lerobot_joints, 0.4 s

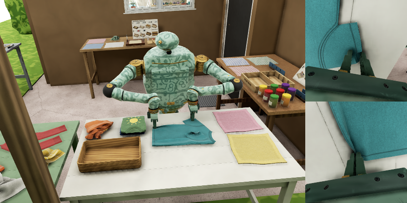R joints 91 40 -100 121 102 -95 24, 407 -144 814, 1 1 -100, 100 -4 1, 2. L joints 84 40 -96 133 101 -105 36, 343 129 815, 1 0 -100, -100 4 -1, 21. Torso joints 253. Base. Camera 1729 -201 1736, -88 3 -48, 7 100 -5
{"right_j1.pos": 90.9, "right_j2.pos": 40.4, "right_j3.pos": -99.8, "right_j4.pos": 121.1, "right_j5.pos": 102.5, "right_j6.pos": -95.4, "right_j7.pos": 24.1, "right_grip.pos": 2, "left_j1.pos": 83.7, "left_j2.pos": 39.5, "left_j3.pos": -96.1, "left_j4.pos": 132.8, "left_j5.pos": 100.5, "left_j6.pos": -104.7, "left_j7.pos": 35.6, "left_grip.pos": 19, "t1.pos": 253.2, "forward.pos": 0.0, "left.pos": 0.0, "turn_left.pos": 0.0}

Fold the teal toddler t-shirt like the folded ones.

{"right_j1.pos": 90.6, "right_j2.pos": 40.2, "right_j3.pos": -99.5, "right_j4.pos": 119.3, "right_j5.pos": 102.8, "right_j6.pos": -95.2, "right_j7.pos": 22.3, "right_grip.pos": 0, "left_j1.pos": 83.8, "left_j2.pos": 39.0, "left_j3.pos": -95.8, "left_j4.pos": 130.7, "left_j5.pos": 101.1, "left_j6.pos": -104.7, "left_j7.pos": 34.1, "left_grip.pos": 5, "t1.pos": 252.8, "forward.pos": 0.1, "left.pos": 0.0, "turn_left.pos": 0.0}
